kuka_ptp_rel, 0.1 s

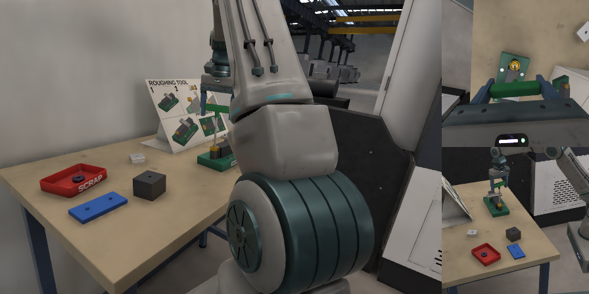R joints 17 32 -22 79 13 70 16, 552 -294 185, 2 0 -100, 83 56 2, 83. Torso joints 519. Base. Camera -47 198 338, 71 -62 -32, -63 -77 8

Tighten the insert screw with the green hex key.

PTP_REL {A1 -0.40, A2 0.21, A3 -0.90, A4 -0.11, A5 0.93, A6 0.28, A7 4.63}
GRIP(73.4)
